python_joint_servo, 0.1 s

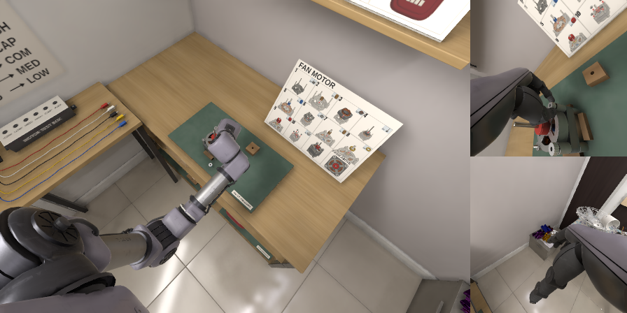R joints -3 7 135 -21 -100 67, 403 -363 247, 31 13 -94, 39 -92 0, 96, tips 15 -12 123, 26 105 124, 5 106 125, -16 106 122, -40 102 103. L joints 6 1 93 -31 -63 17, 515 373 104, 0 38 -93, -95 -29 -12, 1, tips 15 -35 124, 21 -58 125, 5 -44 66, -12 -41 58, -27 -38 54. Torso joints 480. Base. Head 43 63. Camera 206 43 833, 33 31 -89, 68 -73 0
right.servo_j([-0.051, 0.124, 2.350, -0.368, -1.750, 1.163])
right.gripper.move(0.096)
right.move_thumb(0.015, -0.012, 0.123)
right.move_index(0.026, 0.105, 0.124)
right.move_middle(0.005, 0.106, 0.125)
right.move_ring(-0.016, 0.106, 0.122)
right.move_little(-0.040, 0.102, 0.103)
left.servo_j([0.106, 0.021, 1.630, -0.545, -1.099, 0.291])
left.gripper.move(0.001)
left.move_thumb(0.015, -0.035, 0.124)
left.move_index(0.021, -0.058, 0.125)
left.move_middle(0.005, -0.044, 0.066)
left.move_ring(-0.012, -0.041, 0.058)
left.move_little(-0.027, -0.038, 0.054)
torso.move(0.480)
base.move(0.000, 0.000, 0.000)
head.move(0.754, 1.101)

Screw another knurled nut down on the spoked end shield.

right.servo_j([-0.050, 0.115, 2.348, -0.376, -1.747, 1.158])
left.servo_j([0.008, 0.186, 1.784, -0.060, -0.970, -0.162])
left.gripper.move(0.000)
left.move_thumb(0.016, -0.050, 0.119)
left.move_index(0.020, -0.045, 0.119)
left.move_middle(0.005, -0.044, 0.063)
left.move_ring(-0.011, -0.041, 0.057)
left.move_little(-0.027, -0.039, 0.052)
